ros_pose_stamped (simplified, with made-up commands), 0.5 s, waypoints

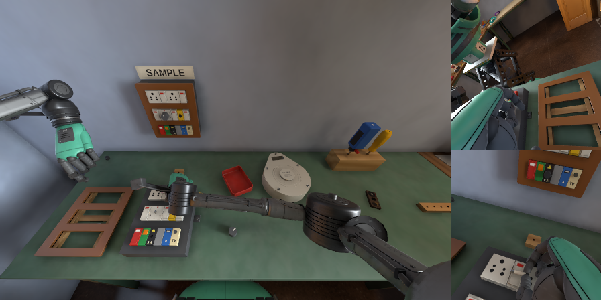R 415 203 48, 1 46 -89, 100 -4 -1, 0, tips 18 37 106, 19 53 107, 7 45 65, -10 41 58, -22 41 52. L 420 420 177, 0 0 -100, 90 43 -1, 43, tips 15 -7 119, 15 -87 120, 6 -44 75, -10 -40 66, -22 -39 59. Base. Head 0 38. Camera 132 0 539, 72 0 -69, 0 -100 0
right_pose: {position: {x: 0.4148, y: 0.2025, z: 0.0482}, orientation: {x: -0.700, y: -0.673, z: -0.169, w: 0.167}}
right_gripper: {position: 0.0000}
right_thumb: {thumb_x: 0.0177, thumb_y: 0.0368, thumb_z: 0.1056}
right_index: {index_x: 0.0190, index_y: 0.0533, index_z: 0.1069}
right_middle: {middle_x: 0.0068, middle_y: 0.0448, middle_z: 0.0646}
right_ring: {ring_x: -0.0097, ring_y: 0.0408, ring_z: 0.0582}
right_little: {little_x: -0.0216, little_y: 0.0410, little_z: 0.0524}
left_pose: {position: {x: 0.4199, y: 0.4197, z: 0.1767}, orientation: {x: -0.534, y: -0.845, z: 0.002, w: 0.001}}
left_gripper: {position: 0.0428}
left_thumb: {thumb_x: 0.0153, thumb_y: -0.0073, thumb_z: 0.1188}
left_index: {index_x: 0.0149, index_y: -0.0867, index_z: 0.1201}
left_middle: {middle_x: 0.0058, middle_y: -0.0435, middle_z: 0.0745}
left_ring: {ring_x: -0.0097, ring_y: -0.0398, ring_z: 0.0663}
left_little: {little_x: -0.0217, little_y: -0.0389, little_z: 0.0592}
base: {forward: 0.0000, left: 0.0000, turn_left: 0.000}
head: {pan: 0.001, tilt: 0.662}

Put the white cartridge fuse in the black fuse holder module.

right_pose: {position: {x: 0.4154, y: 0.2024, z: 0.0709}, orientation: {x: -0.690, y: -0.685, z: -0.174, w: 0.154}}
right_thumb: {thumb_x: 0.0175, thumb_y: 0.0395, thumb_z: 0.1042}
right_index: {index_x: 0.0191, index_y: 0.0509, index_z: 0.1057}
right_middle: {middle_x: 0.0068, middle_y: 0.0449, middle_z: 0.0647}
right_ring: {ring_x: -0.0097, ring_y: 0.0418, ring_z: 0.0573}
right_little: {little_x: -0.0213, little_y: 0.0410, little_z: 0.0522}
left_pose: {position: {x: 0.4199, y: 0.4196, z: 0.1767}, orientation: {x: -0.534, y: -0.845, z: 0.002, w: 0.001}}
left_gripper: {position: 0.0432}
left_thumb: {thumb_x: 0.0149, thumb_y: -0.0071, thumb_z: 0.1187}
left_index: {index_x: 0.0149, index_y: -0.0869, index_z: 0.1201}
left_middle: {middle_x: 0.0058, middle_y: -0.0435, middle_z: 0.0746}
left_ring: {ring_x: -0.0097, ring_y: -0.0400, ring_z: 0.0658}
left_little: {little_x: -0.0215, little_y: -0.0389, little_z: 0.0592}
base: {forward: 0.0001, left: 0.0001, turn_left: 0.000}
